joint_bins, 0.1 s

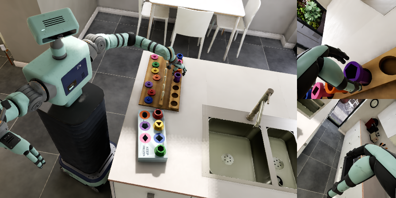R joints -18 106 70 92 148 -126 60, 313 -465 503, 0 0 -100, 100 0 0, 81, tips 13 -10 103, 18 89 104, 3 90 105. L joints 16 69 -10 89 67 -79 68, 479 544 91, 0 0 -100, -83 -55 0, 60, tips 12 -3 105, 20 -76 106, 6 -75 105. Torso joints 357. Base. Camera 728 -578 1160, -24 59 -77, 89 46 8

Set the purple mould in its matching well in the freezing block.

128 128 128 128 128 128 128 255 128 128 128 128 128 128 128 128 128 128 128 128 128 127 128 128 189 128 128 128 128 128 128 128 128 128 128 128 128 128
